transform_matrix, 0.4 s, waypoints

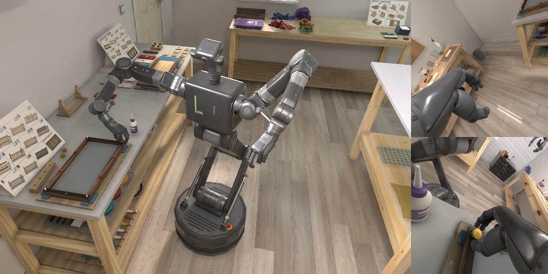R 348 -384 61, 1 1 -100, -17 99 0, 30, tips 15 25 124, 24 69 125, 6 70 125, -10 40 66, -21 39 59. L 331 393 271, 0 0 -100, -95 30 0, 46, tips 15 -16 124, 24 -77 125, 6 -77 125, -10 -40 66, -22 -39 60. Base. Camera 1235 688 1119, -68 -40 -62, -52 85 1
right matrix: -0.986 -0.168 0.015 0.348 -0.168 0.986 0.006 -0.384 -0.015 0.003 -1.000 0.061; gripper: 0.030; thumb: 0.015 0.025 0.124; index: 0.024 0.069 0.125; middle: 0.006 0.070 0.125; ring: -0.010 0.040 0.066; little: -0.021 0.039 0.059
left matrix: -0.299 -0.954 -0.001 0.331 -0.954 0.299 -0.004 0.393 0.004 0.000 -1.000 0.271; gripper: 0.046; thumb: 0.015 -0.016 0.124; index: 0.024 -0.077 0.125; middle: 0.006 -0.077 0.125; ring: -0.010 -0.040 0.066; little: -0.022 -0.039 0.060
base: 0.000 0.000 0.000

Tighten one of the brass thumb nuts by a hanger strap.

right matrix: -1.000 0.004 -0.001 0.348 0.004 1.000 0.001 -0.384 0.001 0.001 -1.000 0.061; gripper: 0.015; thumb: 0.015 0.036 0.123; index: 0.023 0.063 0.125; middle: 0.006 0.063 0.124
left matrix: -0.298 -0.954 -0.006 0.331 -0.954 0.298 -0.006 0.393 0.008 0.004 -1.000 0.270; gripper: 0.045; index: 0.024 -0.076 0.125; middle: 0.006 -0.078 0.125; little: -0.021 -0.039 0.059
